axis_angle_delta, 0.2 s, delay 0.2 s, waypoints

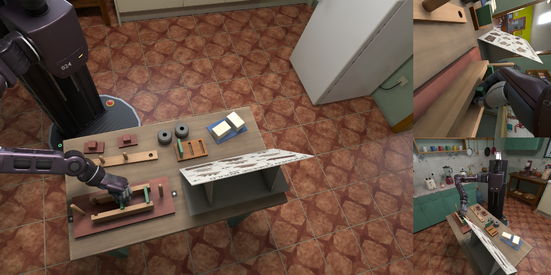R 567 -240 72, 45 -36 -82, 61 79 0, 6, tips 12 29 106, 18 47 106, 3 47 106, -8 33 56, -17 33 50. Base. Camera 850 -314 986, -20 42 -88, 79 60 11

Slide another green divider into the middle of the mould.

position: 0.1 -0.1 0.0; rotation: 0.20 -0.98 0.06 0.1; gripper: 1.6; thumb: 0.0 -0.5 0.0; index: 0.0 0.6 0.0; middle: -0.1 0.6 0.0; ring: 0.0 0.0 0.0; little: -0.1 0.0 0.0
base: 0.0 0.0 0.0
